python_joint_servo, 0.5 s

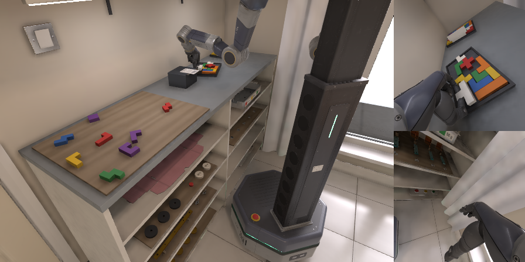R joints -24 17 143 51 25 -59 -136, 220 -331 625, -1 0 -100, 100 1 -1, 96, tips 15 -12 123, 21 106 124, 4 106 125, -13 107 122, -28 104 102. L joints 20 27 16 71 26 -80 -63, 524 352 907, -1 -3 -100, -90 44 0, 7, tips 18 -31 107, 18 -61 108, 7 -45 62, -10 -43 56, -22 -42 51. Torso joints 717. Base. Camera -729 612 1327, 81 -16 -56, -22 -98 -4
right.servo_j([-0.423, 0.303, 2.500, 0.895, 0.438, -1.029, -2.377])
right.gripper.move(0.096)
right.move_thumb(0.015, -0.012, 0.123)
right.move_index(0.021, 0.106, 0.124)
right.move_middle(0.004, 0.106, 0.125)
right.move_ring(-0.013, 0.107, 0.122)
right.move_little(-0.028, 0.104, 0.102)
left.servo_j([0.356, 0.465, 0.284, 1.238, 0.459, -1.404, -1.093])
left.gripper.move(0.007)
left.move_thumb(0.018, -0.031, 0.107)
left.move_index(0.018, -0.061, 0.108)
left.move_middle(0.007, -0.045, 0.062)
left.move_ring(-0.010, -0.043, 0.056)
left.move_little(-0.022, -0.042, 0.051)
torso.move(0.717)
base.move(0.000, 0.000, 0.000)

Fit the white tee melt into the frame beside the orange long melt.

left.servo_j([0.369, 0.477, 0.284, 1.202, 0.478, -1.413, -1.139])
left.gripper.move(0.000)
left.move_thumb(0.018, -0.038, 0.104)
left.move_index(0.020, -0.052, 0.104)
left.move_middle(0.007, -0.045, 0.063)
left.move_ring(-0.011, -0.043, 0.056)
